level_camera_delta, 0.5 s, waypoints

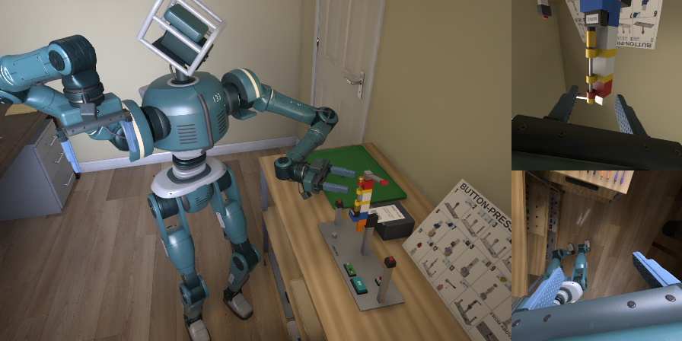R -333 369 626, 0 100 0, -78 0 -62, 110. L 250 608 833, 87 -7 -49, 47 -19 86, 58. Base. Camera 916, -2 56 83, 100 4 0

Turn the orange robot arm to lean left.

R500500500 L498535498481478515500 B500500500
